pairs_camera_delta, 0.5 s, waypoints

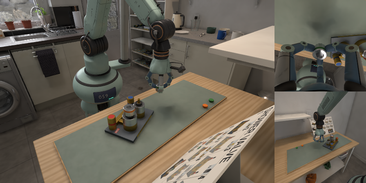R 101 -10 708, 3 85 52, -89 26 -38, 30, tips 0 -24 132, 19 11 132, -20 11 132. Base. Camera 469, -2 -86 -51

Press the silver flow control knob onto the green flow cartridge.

position x=-87 y=+20 z=-64 rotation rx=-0.2 ry=-1.1 rz=-0.1 grip=-15 thumb thumb_x=+0 thumb_y=+14 thumb_z=-8 index index_x=-19 index_y=-12 index_z=-15 middle middle_x=+19 middle_y=-11 middle_z=-13 | base forward=+0 left=+0 turn_left=+0.0
